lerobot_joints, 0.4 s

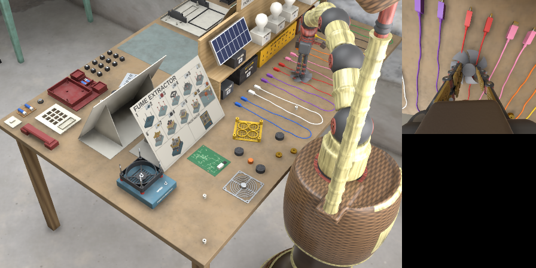R joints 52 59 19 48 0 54 -69, 511 -618 838, 0 0 -100, 29 -96 0, 38. Torso joints 278. Base. Camera -302 1209 2323, 44 -56 -70, -79 -61 0
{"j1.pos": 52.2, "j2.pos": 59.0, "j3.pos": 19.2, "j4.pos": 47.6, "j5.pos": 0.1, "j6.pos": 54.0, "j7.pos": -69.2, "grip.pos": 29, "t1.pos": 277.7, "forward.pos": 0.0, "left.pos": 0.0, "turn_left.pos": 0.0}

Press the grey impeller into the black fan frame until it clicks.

{"j1.pos": 52.2, "j2.pos": 57.9, "j3.pos": 19.1, "j4.pos": 48.2, "j5.pos": 0.1, "j6.pos": 54.6, "j7.pos": -69.2, "grip.pos": 20, "t1.pos": 277.8, "forward.pos": 0.0, "left.pos": 0.0, "turn_left.pos": 0.0}
